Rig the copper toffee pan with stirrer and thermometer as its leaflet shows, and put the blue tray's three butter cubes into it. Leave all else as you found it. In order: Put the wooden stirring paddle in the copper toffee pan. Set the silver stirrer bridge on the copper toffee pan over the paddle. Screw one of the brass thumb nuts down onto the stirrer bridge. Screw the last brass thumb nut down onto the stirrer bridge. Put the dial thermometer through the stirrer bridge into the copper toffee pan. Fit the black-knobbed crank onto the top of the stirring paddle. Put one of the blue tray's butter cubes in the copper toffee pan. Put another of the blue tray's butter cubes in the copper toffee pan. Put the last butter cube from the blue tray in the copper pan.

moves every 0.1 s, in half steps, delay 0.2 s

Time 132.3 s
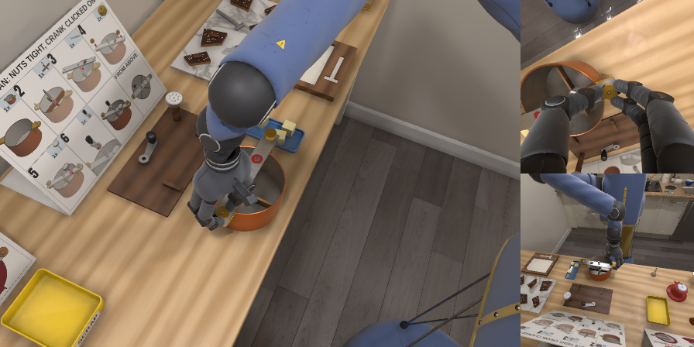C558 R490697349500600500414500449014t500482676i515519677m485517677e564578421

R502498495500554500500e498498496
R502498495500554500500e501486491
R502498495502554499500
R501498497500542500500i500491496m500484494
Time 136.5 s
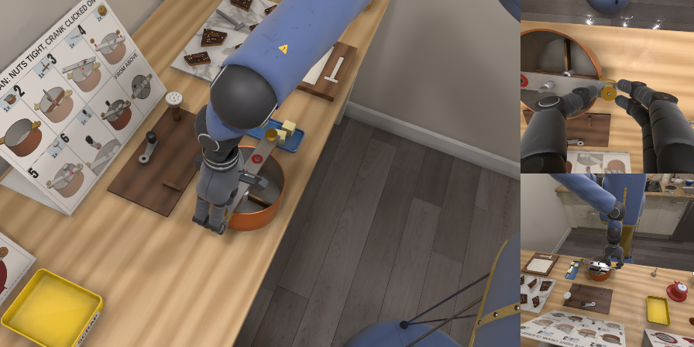C558 R489697349500600500459500409027t500474677i515523678m485523679e566566414

Rt500506500i500494500m500494500
Rt500506500i500494500m500499499
Rt500501500i500494500
R501498497500510500500t500506497i500496498m500493497
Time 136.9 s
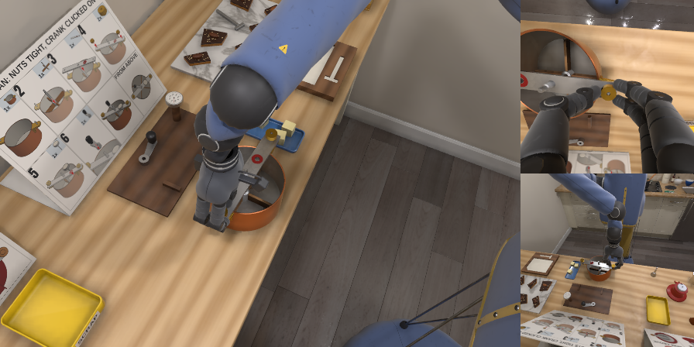C558 R489697349500600500459500409018t500479677i515517679m485520679e566566414

R501498497500526500500t500512495i500491496m500487496
R501500497500538500500t500518492i500487494m500483495
R501498497500540500500t500515494i500490496m500487496
R501498497500540500500t500516493i500490495m500486495e496512506
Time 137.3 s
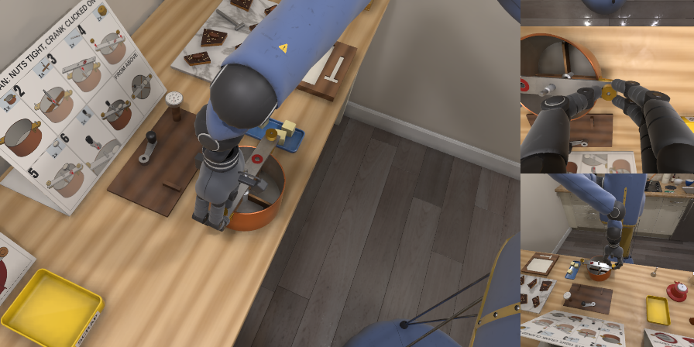C558 R489697349500600500444500417015t500480677i515515678m485519678e565568416

R501498497502540499500t500518492i500489495m500483494
R501498497502528499500t500520492i500489495m500480493
R500498500500514500500t500519492
Ri500492497m500479492
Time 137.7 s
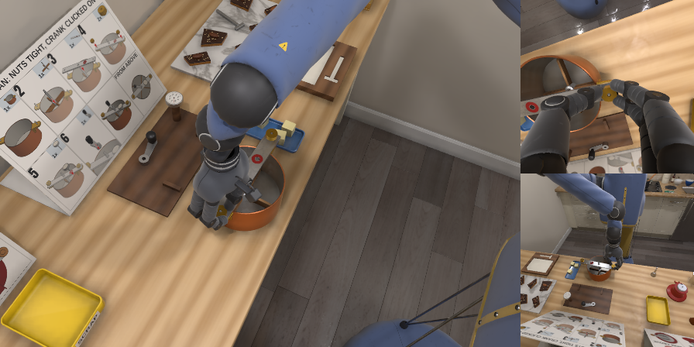C558 R489697348500600500425500434013t500481676i515512676m485521679e565570417

hold
Rt500517493i500493497
Rt500508497i500496499m500490497
Rt500499500i500500499m500500501
Rt500498500i500502500m500501500
Rt500497500i500503500m500502500
R502500499502500499500t500497500i500504500m500503500
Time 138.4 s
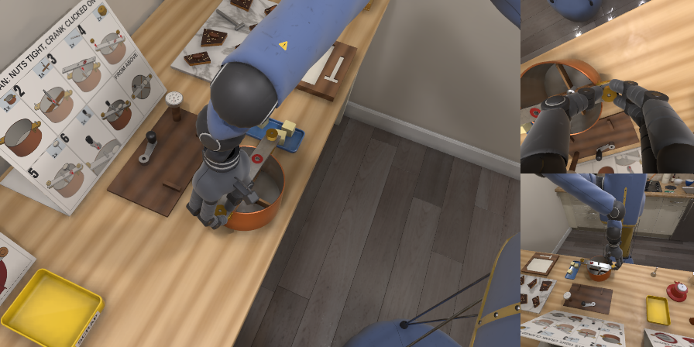C558 R489697349500600500423499436016t500480676i515513677m485523679e565571417

Rt500492500i500512500m500508499
R499498498t500490500i500518501m500510499
Ri500519501m500510499
Ri500510500m500503499
